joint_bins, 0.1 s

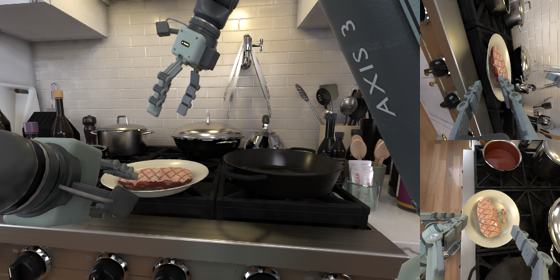R joints 162 -22 130 85 55 90 109, 544 -260 230, 41 24 -88, 51 -86 0, 98. L joints 85 17 -59 126 -132 83 -35, 486 -142 94, 64 -63 -44, 31 -31 90, 40. Torso joints 229. Camera 141 -57 227, 78 -61 -14, -62 -79 0

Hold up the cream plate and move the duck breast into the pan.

128 128 128 128 128 128 128 215 127 126 125 124 125 125 127 88 128
